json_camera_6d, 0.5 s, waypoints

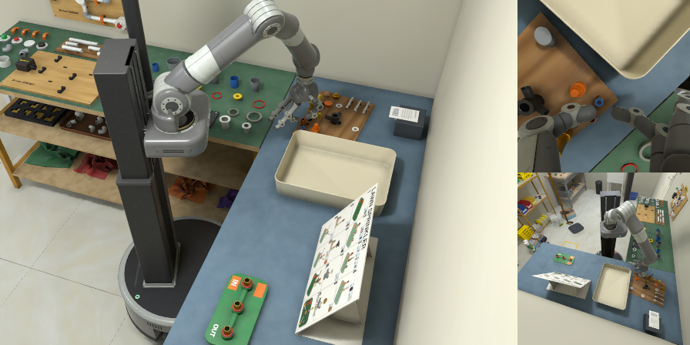R 176 -213 2090, 0 77 64, -94 22 -25, 23, tips 0 -24 157, 30 123 159, 0 22 160, -30 125 157. Base. Camera 1413, 0 -70 -71
{"arm": {"position": [0.176, -0.213, 2.090], "rotation": [0.334, 0.600, -0.727, -0.942, 0.217, -0.255], "gripper": 0.023, "thumb": [0.000, -0.024, 0.157], "index": [0.030, 0.123, 0.159], "middle": [0.000, 0.022, 0.160], "ring": [-0.030, 0.125, 0.157]}, "base": [0.000, 0.000, 0.000]}

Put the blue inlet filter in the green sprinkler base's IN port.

{"arm": {"position": [0.180, -0.206, 2.113], "rotation": [0.451, 0.570, -0.687, -0.893, 0.296, -0.340], "gripper": 0.023, "thumb": [0.000, -0.024, 0.157], "index": [0.030, 0.125, 0.156], "middle": [0.000, 0.022, 0.160], "ring": [-0.030, 0.125, 0.157]}, "base": [0.000, 0.000, 0.000]}
